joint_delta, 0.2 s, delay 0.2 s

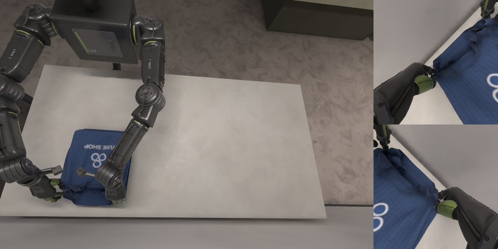R joints 88 14 -89 42 82 -72 23, 658 -133 910, -32 -4 -95, 94 11 -32, 20, tips 19 70 109, 21 105 124, 4 106 125, -13 107 121, -28 104 102. L joints 93 8 -105 36 98 -67 20, 659 107 908, -34 5 -94, -93 14 34, 15, tips 19 -74 108, 21 -102 125, 4 -106 125, -13 -107 122, -28 -104 102. Torso joints 387. Base. Camera 644 323 1740, -31 9 -95, -3 99 10

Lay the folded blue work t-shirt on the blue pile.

R517529472553496553535499i500501500m500500500r500500500l500500501 L518537493573466554548500t500501500i500496498m500500500r500500500l500500500 T498 B500500500
